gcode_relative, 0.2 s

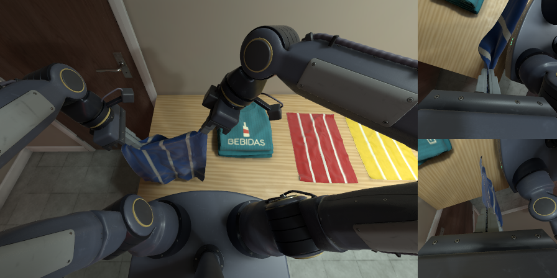R 273 6 1234, 0 43 -90, -98 20 10, 1. L 272 209 1156, 0 -30 -95, -96 -26 8, 3. Base. Head 0 60. Camera 37 0 1591, 50 0 -87, 0 -100 0

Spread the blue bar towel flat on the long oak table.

T1 G91 G1 X8.1 Y0.2 Z-19.8 A0.0 B0.0 C-0.4 S0.0
T2 G91 G1 X9.0 Y0.0 Z-19.7 A0.0 B0.0 C0.0 S0.0
